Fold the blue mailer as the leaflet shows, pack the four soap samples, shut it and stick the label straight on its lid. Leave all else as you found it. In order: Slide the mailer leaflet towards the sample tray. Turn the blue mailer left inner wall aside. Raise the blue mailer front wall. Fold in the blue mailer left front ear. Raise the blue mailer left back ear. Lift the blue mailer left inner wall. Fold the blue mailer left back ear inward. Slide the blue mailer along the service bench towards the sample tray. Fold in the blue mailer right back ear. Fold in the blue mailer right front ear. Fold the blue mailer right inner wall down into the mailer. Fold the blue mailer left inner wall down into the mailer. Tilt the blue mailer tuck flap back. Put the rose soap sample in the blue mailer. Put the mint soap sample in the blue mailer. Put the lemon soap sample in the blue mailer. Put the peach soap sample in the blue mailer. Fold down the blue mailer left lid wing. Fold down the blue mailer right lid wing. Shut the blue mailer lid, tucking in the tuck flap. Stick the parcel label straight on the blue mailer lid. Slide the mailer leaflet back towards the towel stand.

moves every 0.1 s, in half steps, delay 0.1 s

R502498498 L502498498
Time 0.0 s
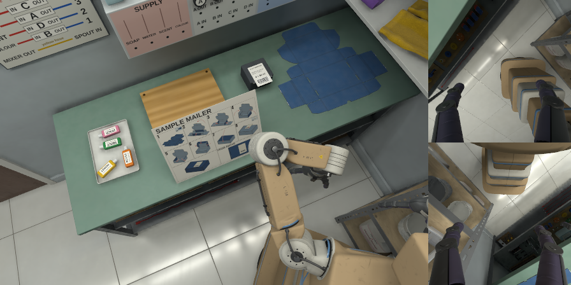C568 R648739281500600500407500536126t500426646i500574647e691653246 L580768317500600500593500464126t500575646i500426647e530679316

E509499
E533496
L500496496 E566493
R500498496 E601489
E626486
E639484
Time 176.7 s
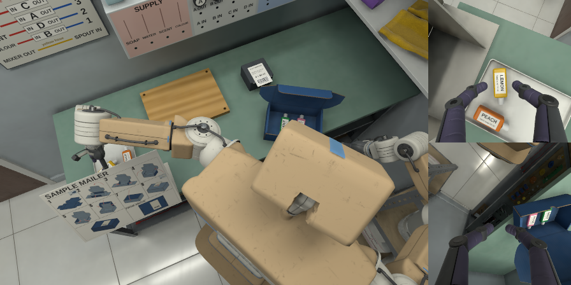C568 R618754342493594534409480535020t500481646i500518646e643688269 L369770336477594475426500567045t500531646i500470647e412663328

L505548504500498500500
Re498500501 L503562505e501564509
L502560503e503572501
L503550498e503564498
L502538496e506548498
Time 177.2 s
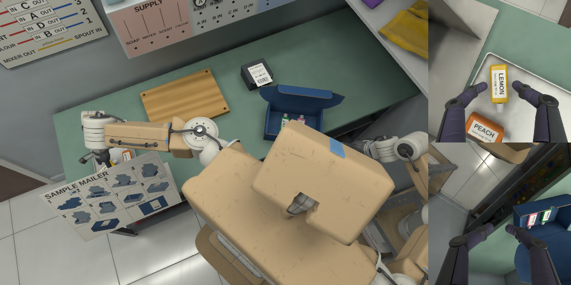C568 R618754342493594534409480535020t500481646i500518646e643688269 L369783337478594475425500567045t500531646i500470647e412675329

L501520497
L501506497
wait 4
L501496497
hold
hold
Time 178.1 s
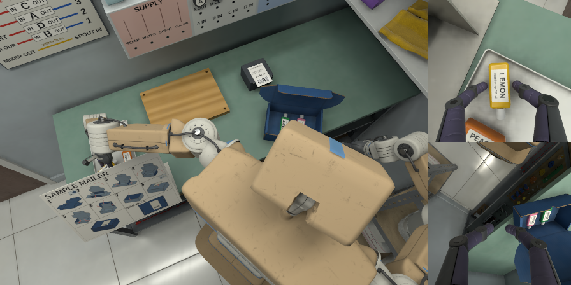C568 R618754342493594534409480535020t500481646i500518646e643688269 L369787337477594474425500567045t500531646i500470647e413681329

hold
Lt500495500i500505500
hold
Lt500495500i500505500
Lt500495500i500505500
Lt500497499i500504499
Lt500492497i500513496
Lt500487495i500521492
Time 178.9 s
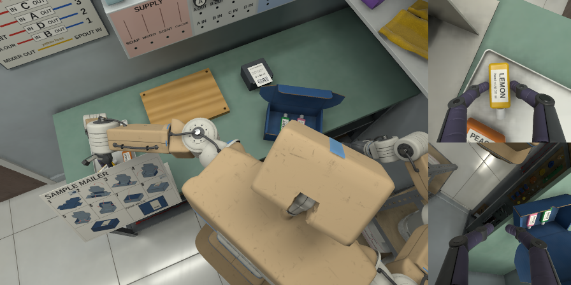C568 R618754342493594534409480535020t500481646i500518646e643688269 L369787337477594474425500567035t500526646i500475647e413681329

Lt500485495i500523492
Lt500485495
hold
L499496498e503508493
Le503508493
L502490496
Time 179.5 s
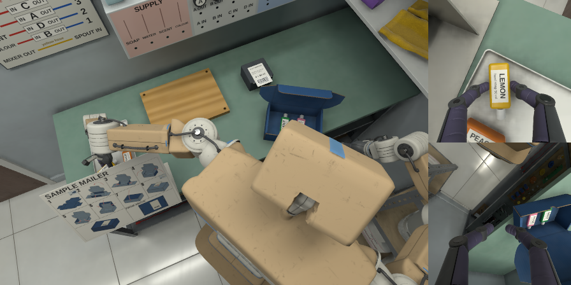C568 R618754342493594534409480535020t500481646i500518646e643688269 L369787337477594475426500567032t500525645i500476646e413682328

L501480497e499492491
L507450500e493476478
L515410505499502498500e492440472
L539406525495508496500e494430494
Re500498500 L577450551492516491500e500458533
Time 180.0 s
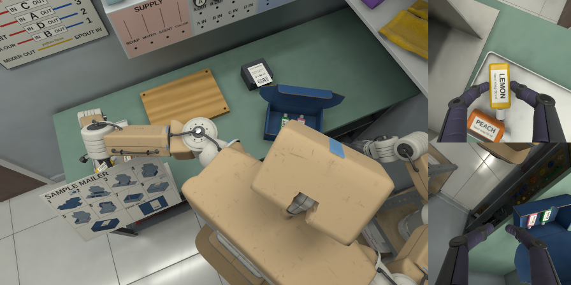C568 R618754342493594534409480535020t500481646i500518646e643688269 L370777338477594474426500567032t500525645i500476646e412676323

L606490570489522486500e503488557
L614508572488524484500
L618508570488522484500e516500585
L621506568490522485500e525488595
L621506560492522484500e532484596
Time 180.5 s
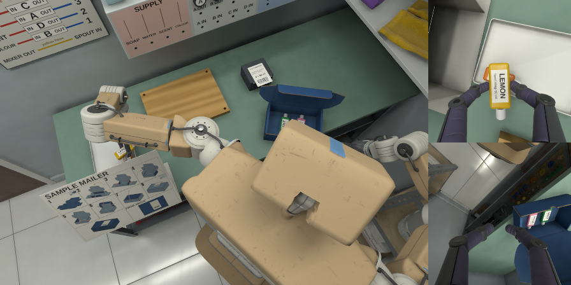C568 R618754342493594534409480535020t500481646i500518646e643688270 L395772354482594470440513579032t500525645i500476646e413670337

L625506555492524484500e537492592
L627504550492524484500
L628502549494524483500
L631500545495524482500
L632498540497526481500
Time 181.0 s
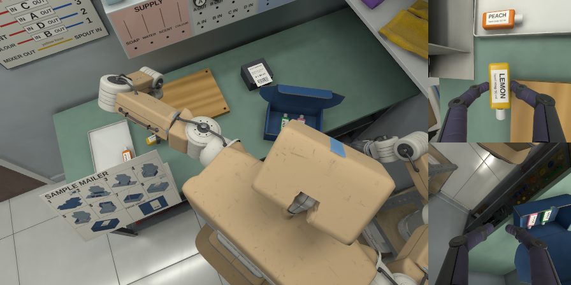C568 R618754342493594534409480535020t500481646i500518646e644688269 L424774368486593467458525587032t500525645i500476646e422670358

L633494534499528479500
L629490524500528481500
L631488516503528482500
L634486510505530482500
L637484503507532481500
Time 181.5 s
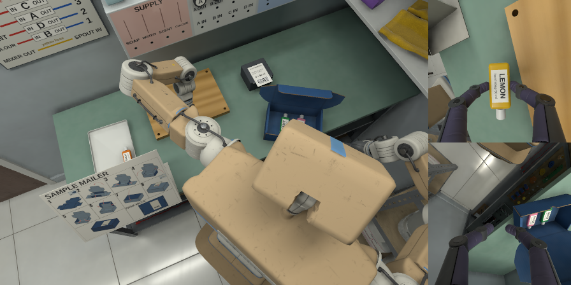C568 R618754342493594534409480535020t500481646i500518646e644688269 L459773377493594468485531594032t500525645i500476646e434673373

L636480494509534480500e561500547
L634476484512534481500e569496546
L634472479514536481500e576492544
L632472468517540482500e586498542
L629472465520542483500e601500540
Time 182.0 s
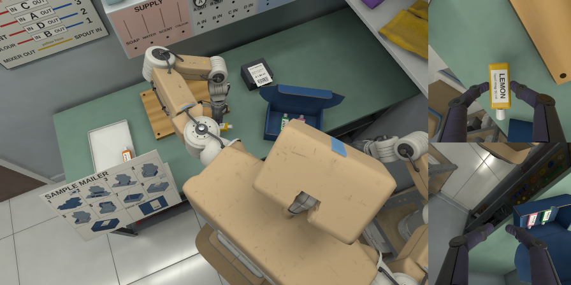C568 R618754342493594534409480535020t500481646i500518646e644688269 L498769376501598478522521595032t500525645i500476646e451674385

L630470462524546485500e618498536
L628470463529548486500e637490529
L628472466533552489500
L630476474537556491500e671470498
L632482487541562493500
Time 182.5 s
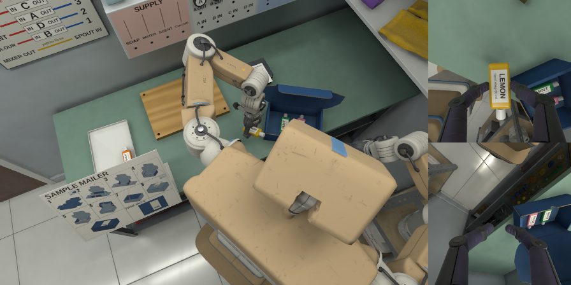C568 R618754342493594534409480535020t500481646i500518646e643688269 L532762369508600499562496579032t500525645i500476646e485672393

L633488503543568496500
L628496518545572500500
L624504535549576502500
L613514547548580505500
L605524557549584509500
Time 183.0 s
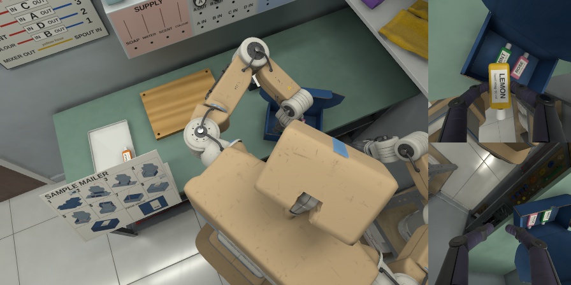C568 R618754342492594534409480535020t500481646i500518646e643688270 L566761372519594529594474522032t500525645i500476646e521669384

L572520549537564510500
L532508527519534504500
hold
hold
hold
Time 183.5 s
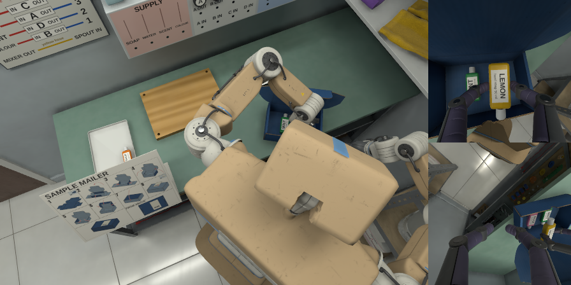C568 R618754342492594534409480535020t500481646i500518646e643688270 L583764381529586541594481473032t500525645i500476646e528671379

L497498499502500499500
L500502500500500500500
L504522507493500500500
L510544515487500501500
L510556515482500502500
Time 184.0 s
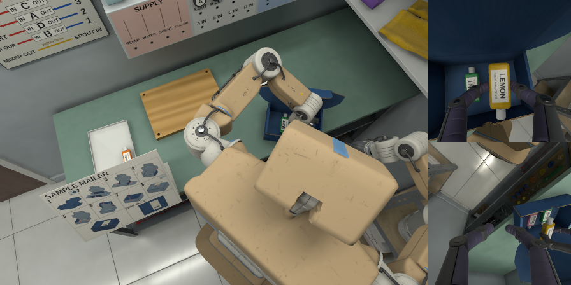C568 R619754342492594535409480535020t500481646i500518646e644688270 L583766382530587540594480473032t500525645i500476646e527673380

L506556510481500503500
L500544504487500501500
L497530499
L498516497
L499508498
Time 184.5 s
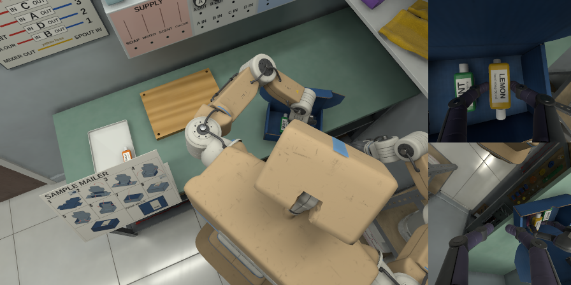C568 R618754342492594534409480535020t500481646i500518646e644688270 L585780384528592529595479476032t500525645i500476646e525681380

hold
hold
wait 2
Lt500489497i500517495
L498494497t500496499i500506499
Lt500501500i500499500
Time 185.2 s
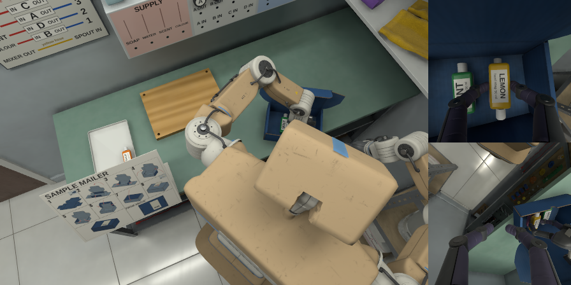C568 R618754342492594534409480535020t500481646i500518646e643688270 L585781384528592529595479475033t500525645i500476646e525682380

L498486497502500499500t500503500i500497500
L491444489512500497500t500505500i500496500
L479402478519500493500t500509500i500492500e500442504
L449402457504502476500t500507500e445440537
L416428439481506460500t500503500e366470569
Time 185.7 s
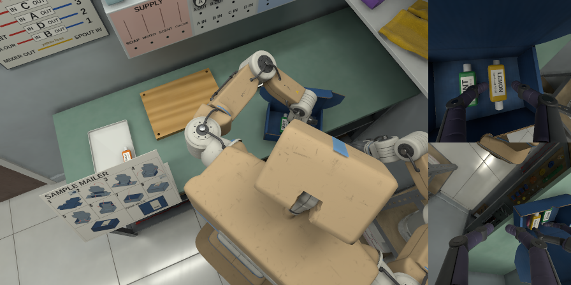C568 R618754342492594534409480535020t500481646i500518646e643688269 L583771382530588535594478474044t500531646i500471647e525675381

L397456435464508451500i500498500
L393468435456510450500
L391472441456512450500
L386470447458514449500
L376472458460516448500
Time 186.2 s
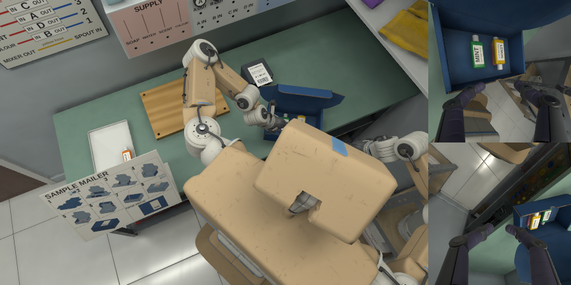C568 R618754342493594534409480535020t500481646i500518646e643688269 L560759366564576508576438481052t500534646i500466647e474679392

L370480467462518448500
L363488475467518455500
L358494486470518464500
L356500494474516474500
L354506501478516481500
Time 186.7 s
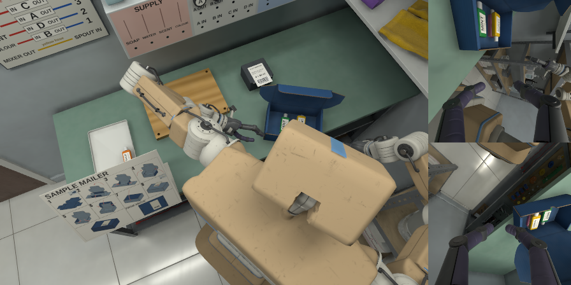C568 R618754342492594534409480535020t500481646i500518646e643688269 L527754357587545478545411496052t500534646i500466647e433676372

L358510505484516489500
Re499498503 L360512511487514499500e498492497
L363514511492512505500
L360516511495512510500
L362514510499510517500
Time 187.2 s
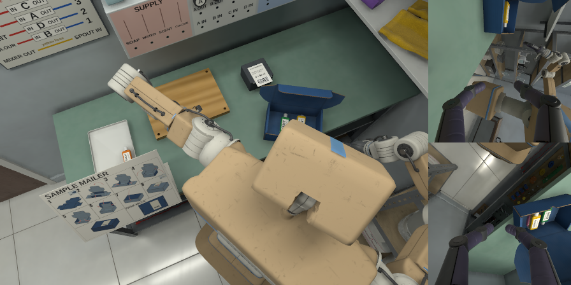C568 R618754342493594534409480535020t500481646i500518646e644688269 L491757359586535463539408504052t500534646i500466647e428672367

L362514507502508525500
L362516502503508531500
L364516499506506536500
L364514494508504542500
L359512487509502548500
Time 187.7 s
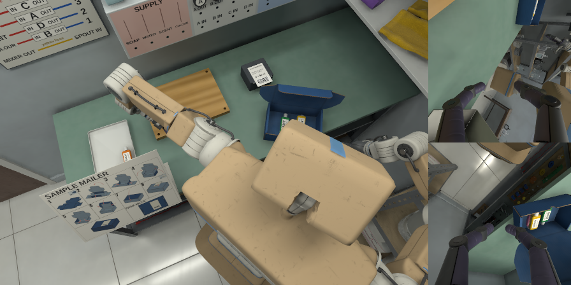C568 R618754342493594534409480535020t500481646i500518646e644688269 L455762361574553458558419500052t500534646i500466647e427668365

L362512481512500552500
L365512474515498557500
L365510467515496561500
L369508462516494563500
L369506458517492565500
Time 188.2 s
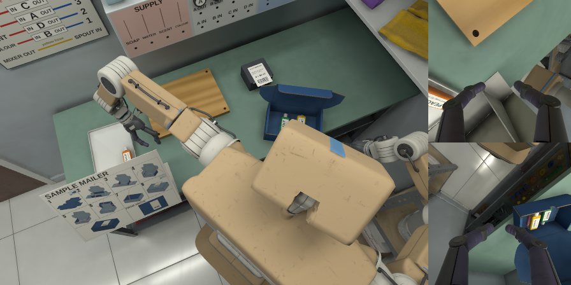C568 R618754342493594534409480535020t500481646i500518646e644688269 L420767357541585467589454494052t500534646i500466647e427658364

L369506455517492568500
L401504463513492554500
L449500480508496528500
L486498492
hold
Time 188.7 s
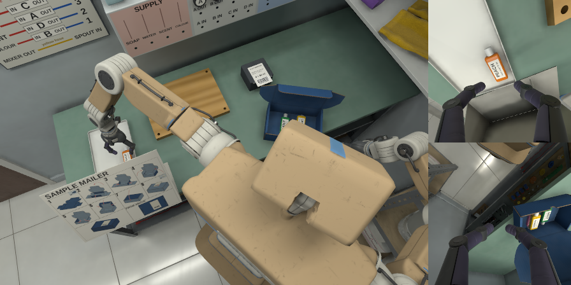C568 R618754342493594534409480535020t500481646i500518646e644688269 L392769349501598479600499498052t500534646i500466647e428654363

hold
L496526498499500503500
L493552497
L496566498
L496562498
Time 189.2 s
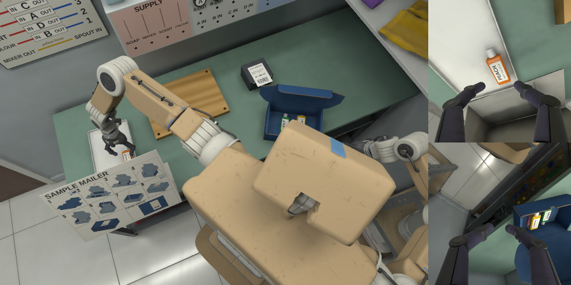C568 R618754342492594534409480535020t500481646i500518646e644688269 L391774349499598479600501498052t500534646i500466647e427659364

L494544494
L487520491
L479506490
L476500489
L486506492
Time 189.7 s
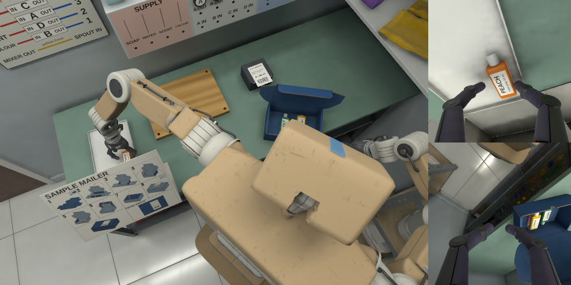C568 R618754342493594534409480535020t500481646i500518646e644688269 L388784348499598479600501498052t500534646i500466647e428673366

L498514497
L503512498e498510497
L503504498
L501498497
hold
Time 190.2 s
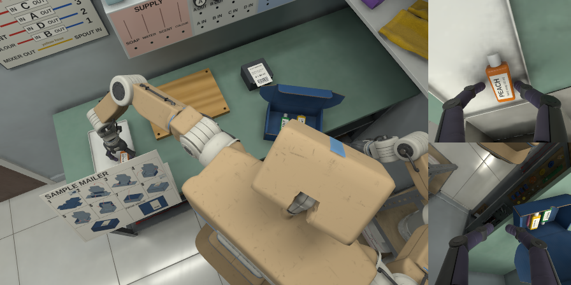C568 R618754342492594534409480535020t500481646i500518646e644688269 L387787347499598479600501497052t500534646i500466647e428678365

hold
hold
Lt500495500i500505500
hold
Li500505500
Lt500496500i500505500
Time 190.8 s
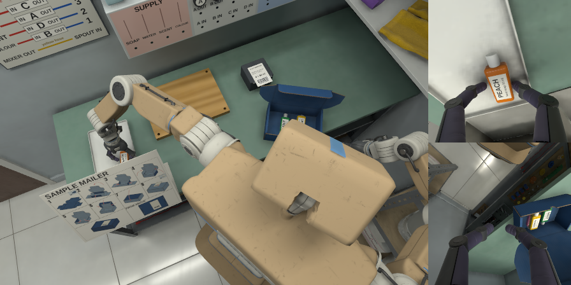C568 R618754342493594534409480535020t500481646i500518646e644688269 L387787348499598479600501497044t500530646i500470647e428678366

Lt500496500i500505500
Lt500496500i500505500
Lt500496500i500505500
Lt500497499i500505498
L501498497t500491498i500514496
Lt500486495i500522492
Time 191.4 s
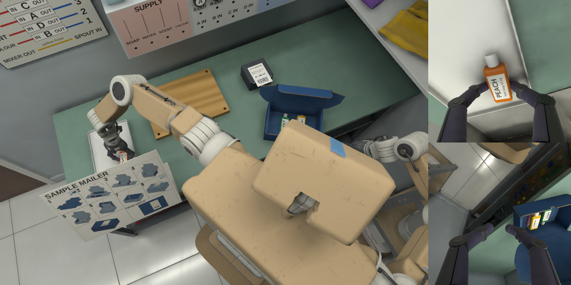C568 R618754342493594534409480535020t500481646i500518646e644688269 L387787348499598479600501497036t500526646i500475647e428678366

Lt500485495i500522492
Lt500484495i500523492
L501496497
hold
L501490497
L501480497
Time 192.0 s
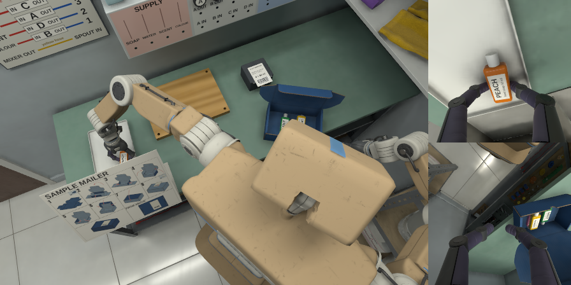C568 R618754342493594534409480535020t500481646i500518646e644688269 L387787347499598479600501497033t500525646i500476646e428678366

L503448498
L508404497498498497500e508414512
L535390495486488492500e520398516
L580414492468472483500
L618448491456460478500
